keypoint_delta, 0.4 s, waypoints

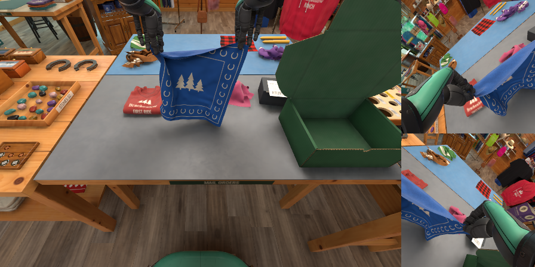R 113 198 507, 0 100 0, -10 1 100, 0, tips 15 42 125, 19 52 126, 4 49 125, -13 47 122, -28 49 109. L -126 210 505, 0 100 0, -9 0 -100, 0, tips 13 -38 125, 25 -47 125, 3 -50 126, -13 -47 122, -27 -49 109. Base. Head 0 43. Camera 500, 0 76 65, 100 0 0

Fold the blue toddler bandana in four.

R500500500500500501500500501t502522490i500486494m500495497r500500500l500500500 L500500499t504475490i495510496m502507497r500500500l500500500 B501500500
